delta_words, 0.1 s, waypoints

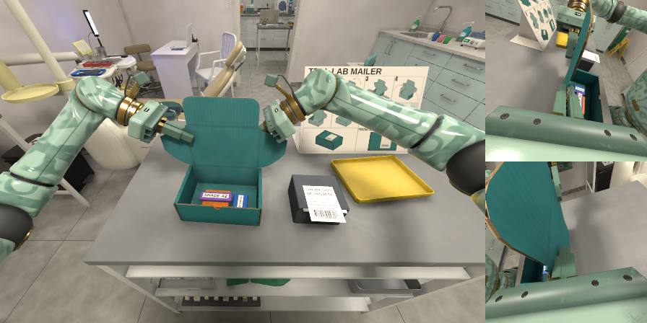R 11 283 382, -78 62 -5, -2 6 100, 0. L -138 265 379, 89 47 -2, 1 -6 -100, 3. Base. Head 0 43. Camera 1293, 0 68 73, 100 0 0

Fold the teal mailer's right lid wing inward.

R right 5 away 5 cw 1 open 10 L away 1 ccw 1 close 1 B500500500 E502500
